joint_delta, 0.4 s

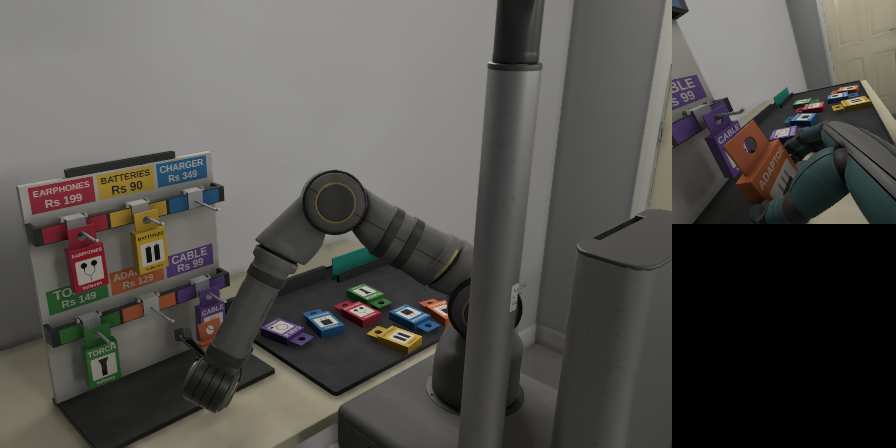R joints -41 50 20 103 97 -89 44, 440 230 98, 89 -3 -45, -2 -100 3, 51, tips 13 6 105, 18 69 105, 3 70 105. Torso joints 579. Base. Camera -415 714 682, 70 -63 -34, -67 -75 0

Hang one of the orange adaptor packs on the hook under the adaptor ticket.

R430595450356421445557485t501514499i500491499m500495499 B500500500
